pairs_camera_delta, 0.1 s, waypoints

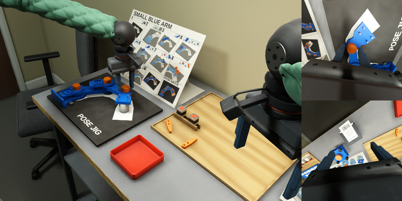R 193 109 477, -1 82 58, -42 -53 74, 110. L -97 -55 1061, -1 82 58, -90 25 -37, 40. Base. Camera 663, 1 -81 -58

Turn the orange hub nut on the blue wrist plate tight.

R: position x=+0 y=+0 z=+0 rotation rx=+0.0 ry=-0.2 rz=-0.2 | L: position x=+0 y=+1 z=+0 rotation rx=+0.0 ry=-8.7 rz=-6.1 grip=-40 | base forward=+0 left=+0 turn_left=+0.0
